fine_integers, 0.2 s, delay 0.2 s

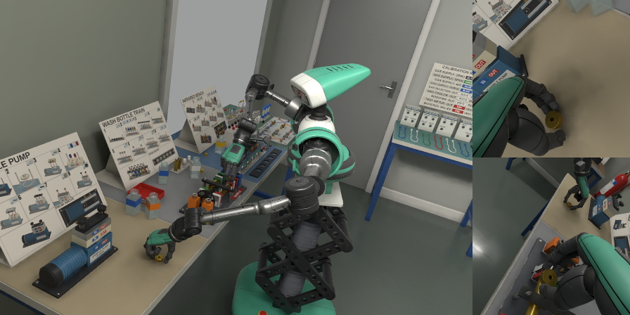R 343 134 140, 1 0 -100, 27 96 0, 18, tips 14 30 124, 24 62 125, 6 64 125, -10 43 56, -22 41 51. L 502 545 15, 1 0 -100, -96 27 -1, 30, tips 15 -24 125, 24 -69 126, 7 -69 126, -10 -40 66, -21 -39 59. Base. Camera 256 1543 882, 5 -91 -42, -98 -14 17
34269,13413,13982,4278,31061,60,1792,1447,2999,12407,2372,6216,12504,588,6366,12509,-1013,4324,5592,-2159,4142,5119,50206,54539,1512,-18988,24950,-35,3047,1495,-2383,12467,2365,-6926,12572,672,-6935,12572,-1002,-4034,6568,-2122,-3945,5902,0,0,0

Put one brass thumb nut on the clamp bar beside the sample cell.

33852,11826,12092,4265,30905,6,240,1481,4609,11907,2205,5374,12221,588,5485,12130,-1028,4357,5565,-2117,4140,5162,50244,54488,1592,-18980,24944,-52,643,1494,-2981,12466,2366,-6190,12575,672,-6226,12578,-1005,-4034,6568,-2116,-3973,5894,0,-2,-2
